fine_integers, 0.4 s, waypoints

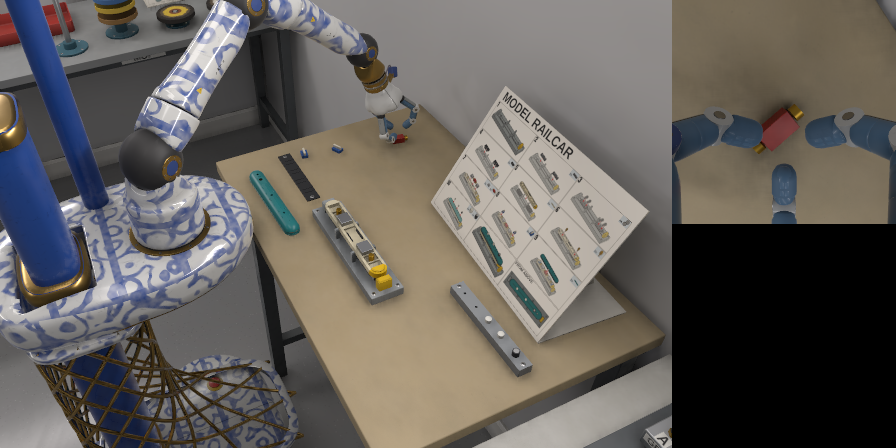R 665 168 32, 36 -6 -93, 20 -97 14, 33, tips 0 -25 133, 21 12 133, -21 12 133. Base. Camera -9 -1010 950, 29 68 -67, 91 -42 -3
66501,16803,3200,29675,3465,5367,3286,0,-2459,13301,2127,1210,13272,-2090,1223,13286,0,0,0

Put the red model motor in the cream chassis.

66576,16349,3142,31215,-1826,969,3572,0,-2586,13296,2198,1240,13271,-2255,1305,13286,-1,-3,0
